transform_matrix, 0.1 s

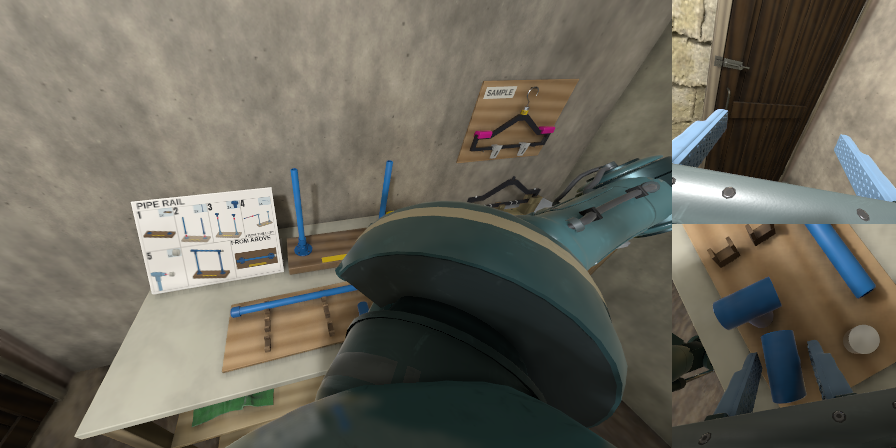R 134 -459 872, 44 21 -87, 43 -90 0, 48. L 430 471 1386, 98 18 -7, 19 -98 11, 110. Base. Head -60 37. Camera 73 -76 1440, 40 -69 -60, -87 -50 0
right matrix: 0.788 0.429 0.441 0.134 0.372 -0.903 0.212 -0.459 0.490 -0.003 -0.872 0.872; gripper: 0.048
left matrix: 0.048 0.189 0.981 0.430 0.122 -0.976 0.182 0.471 0.991 0.111 -0.070 1.386; gripper: 0.110
base: 0.000 0.000 0.000
head: -1.047 0.639

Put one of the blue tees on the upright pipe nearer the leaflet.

right gripper: 0.008
left matrix: 0.048 0.189 0.981 0.430 0.123 -0.976 0.182 0.471 0.991 0.112 -0.070 1.386
head: -1.044 0.640
